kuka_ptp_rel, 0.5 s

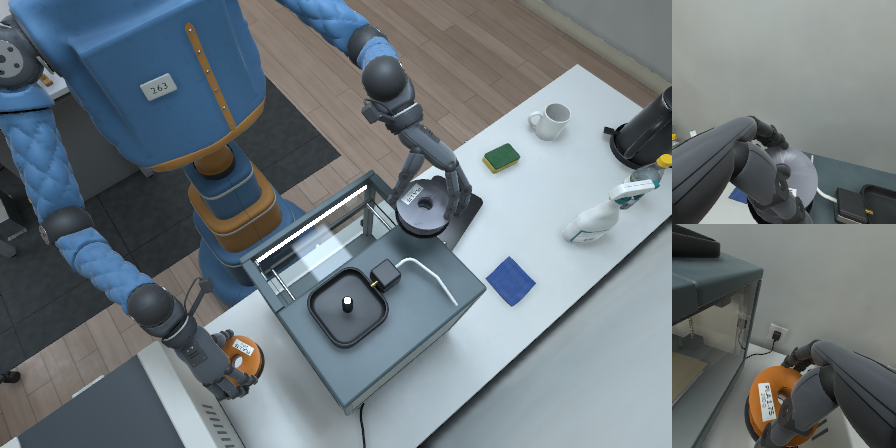R joints 35 22 -23 81 26 -64 34, 628 -231 1055, 8 28 -96, 98 -17 3, 93, tips 18 -12 122, 28 97 125, 6 100 125, -17 94 121. L joints 55 25 -33 94 23 -79 80, 668 189 1283, 41 -47 -78, -81 -57 -8, 89, tips 16 9 123, 27 -89 126, 6 -102 125, -17 -99 121. Torso joints 565. Camera 873 -130 1924, -38 24 -89, 60 80 -4

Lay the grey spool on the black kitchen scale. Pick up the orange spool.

R: PTP_REL {A1 10.32, A2 -0.94, A3 -0.87, A4 0.74, A5 1.96, A6 -10.35, A7 1.66}
R: GRIP(78.3)
R: SET_thumb({thumb_x -1.5, thumb_y -0.8, thumb_z 0.2})
L: PTP_REL {A1 -12.32, A2 11.03, A3 5.15, A4 5.08, A5 -0.20, A6 6.76, A7 2.98}
L: GRIP(73.7)
